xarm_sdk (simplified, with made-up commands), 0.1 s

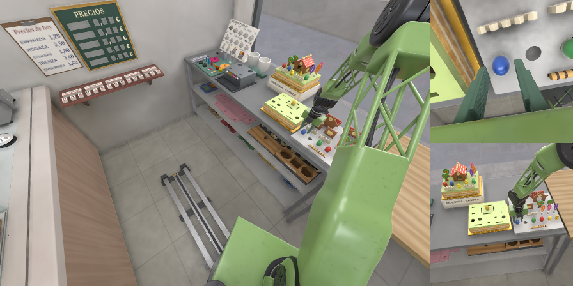R 862 54 29, 0 0 -100, -44 -90 0, 39. Camera 6 230 760, 54 29 -79, 47 -88 0
arm.set_servo_cartesian([861.8, 54.3, 28.8, 179.9, 0.1, -26.3])
arm.set_gripper_position(323)

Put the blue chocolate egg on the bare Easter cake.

arm.set_servo_cartesian([861.8, 54.4, 7.8, 179.9, 0.0, -26.3])
